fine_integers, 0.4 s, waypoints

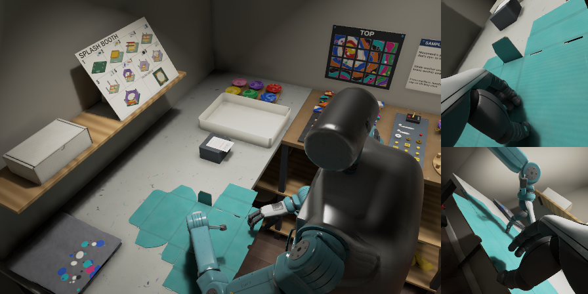R 309 -83 32, 42 31 -85, 69 51 52, 36, tips 15 21 125, 21 72 125, 4 72 125. L 500 27 17, 0 -1 -100, -66 75 -1, 32, tips 15 -24 124, 21 -70 125, 4 -71 125. Base. Camera 0 692 1129, 39 -66 -64, -88 -47 -5
30946,-8287,3230,12645,25096,7050,3621,1536,2120,12467,2100,7232,12533,422,7249,12510,49979,2717,1712,11132,-29373,97,3201,1524,-2377,12371,2098,-7008,12507,448,-7148,12477,0,0,0

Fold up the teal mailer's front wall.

33289,-8176,873,12663,25088,7087,3625,1550,2114,12465,2098,7208,12573,420,7244,12514,49759,3069,351,11138,-29330,-78,3516,1529,-2180,12375,2113,-7216,12570,450,-7108,12481,19,0,0
